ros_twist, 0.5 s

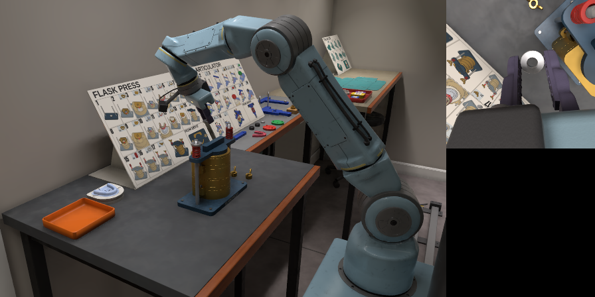R 572 -82 191, -23 -37 -90, -85 52 0, 24. Camera 4 786 483, 47 -81 -35, -86 -51 0

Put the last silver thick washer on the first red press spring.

twist: {linear: {x: -0.128, y: 0.008, z: 0.032}, angular: {x: 0.00, y: 0.00, z: 0.66}}
gripper: {position: 0.000}
